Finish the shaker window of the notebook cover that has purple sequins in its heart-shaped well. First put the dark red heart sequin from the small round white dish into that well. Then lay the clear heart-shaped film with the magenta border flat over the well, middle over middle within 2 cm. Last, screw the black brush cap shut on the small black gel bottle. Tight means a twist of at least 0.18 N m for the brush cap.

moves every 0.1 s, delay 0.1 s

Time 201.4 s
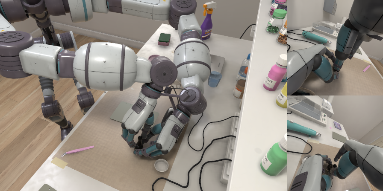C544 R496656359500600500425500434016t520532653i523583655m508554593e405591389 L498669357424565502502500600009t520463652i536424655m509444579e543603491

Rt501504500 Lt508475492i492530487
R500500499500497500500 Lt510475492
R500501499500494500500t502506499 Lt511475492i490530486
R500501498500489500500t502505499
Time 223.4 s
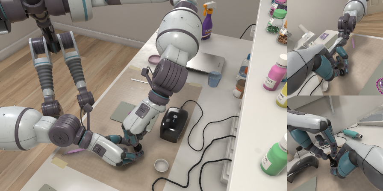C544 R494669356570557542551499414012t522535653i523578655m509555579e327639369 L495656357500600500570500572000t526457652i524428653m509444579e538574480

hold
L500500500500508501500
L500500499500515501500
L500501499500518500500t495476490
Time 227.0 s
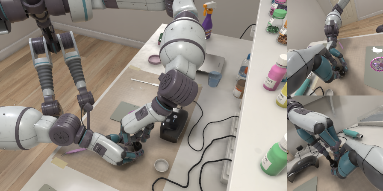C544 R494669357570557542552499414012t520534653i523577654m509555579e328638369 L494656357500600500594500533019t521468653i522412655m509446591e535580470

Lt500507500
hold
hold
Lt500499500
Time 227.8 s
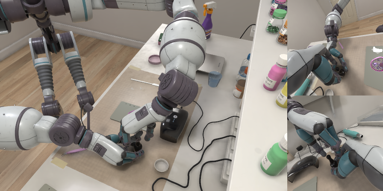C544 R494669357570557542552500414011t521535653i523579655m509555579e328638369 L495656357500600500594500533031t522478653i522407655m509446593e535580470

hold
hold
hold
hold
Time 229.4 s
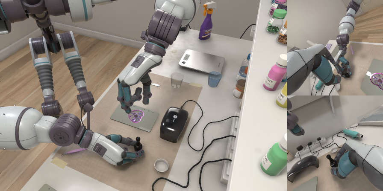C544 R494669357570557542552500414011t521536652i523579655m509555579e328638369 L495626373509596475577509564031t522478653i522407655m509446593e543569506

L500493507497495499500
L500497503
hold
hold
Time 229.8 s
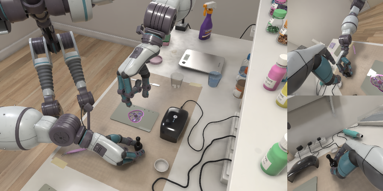C544 R494669357570557542552500414011t523536652i525579655m508555579e328638369 L495623376512595471573511568031t522478653i522407655m509446593e544569514

R500500500t503524493i502476492
R500501500t501511497i500489497
Rt500499500i501500500
Ri501500500
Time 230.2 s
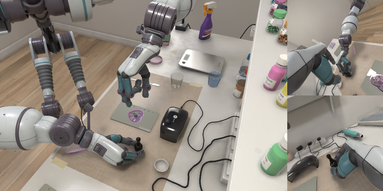C544 R494669357570557542552500414012t522535653i524579655m509555579e328639369 L495623376512595472573511568031t522478653i522407655m509446593e544569514

Ri501500500
Rt501500500i500500499
Rt500499500i500501500
Rt500494500i499506500m500500502
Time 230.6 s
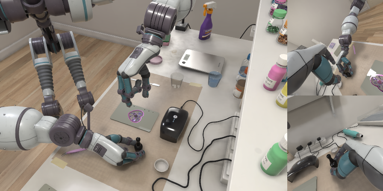C544 R494670357570557542552500414015t523533653i525581655m508555579e328639369 L495623376512595472573511568031t522478653i522407655m509446593e544569514

Rt500490500i498511499m500499507
R499499499t499488500i497512499m500500507
R493493496t499489500i497511499m500500507
R486486491i498508500m500500507
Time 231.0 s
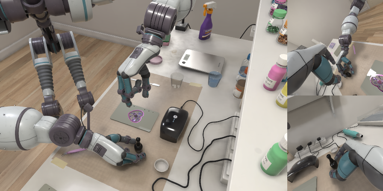C544 R494669357570557542552500414030t522523653i523592654m508555585e328638369 L495623376512595472573511568031t522478653i522407655m509446593e544569514

R478477486m500499506
R473470484i500502500
R470464482m500500502
R471462482
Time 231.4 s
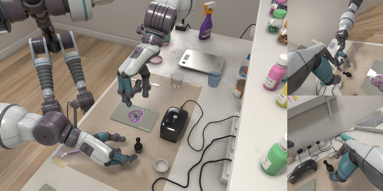C544 R485659351570557542551499414038t521518653i521598654m508554592e320632367 L495623376512595472573511568031t522478653i522407655m509446593e544570514

R473463484e475467494
R476466485
R481473488
R486480491
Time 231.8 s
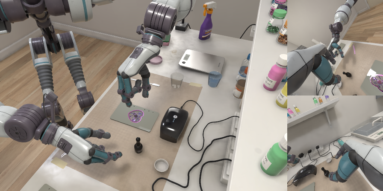C544 R474645345571557542551499414039t521517653i521598654m508554593e310620365 L495623376512595472573511568031t522478653i522407655m509446593e544570514

R493490496
hold
hold
hold
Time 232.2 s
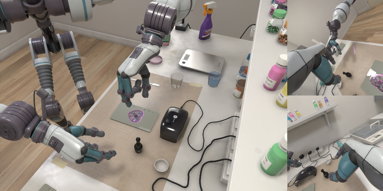C544 R471641343570557542552499414039t521517653i521598654m508554593e306616365 L495623376512595472573511568031t522478653i522407655m509446593e544570514

R500500500
hold
hold
hold
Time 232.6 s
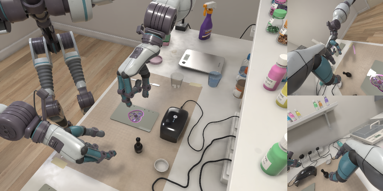C544 R471641343570557542552499414039t521517653i521598654m508554593e306616365 L495623376512595472573511568031t522478653i522407655m509446593e544570514

hold
hold
hold
hold
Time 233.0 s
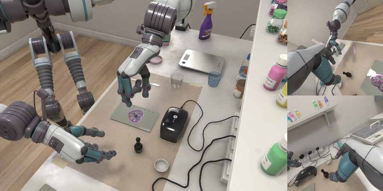C544 R472641343570557542552499414039t521517653i521598654m508554593e306616365 L495623376512595472573511568031t522478653i522407655m509446593e544570514

hold
hold
hold
hold
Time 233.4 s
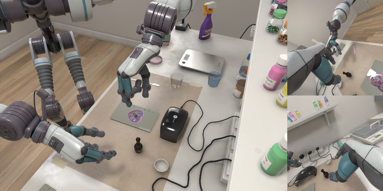C544 R472641343570557542552499414039t521517653i521598654m508554593e306616365 L495623376512595472573511568031t522478653i522407655m509446593e544570514

done
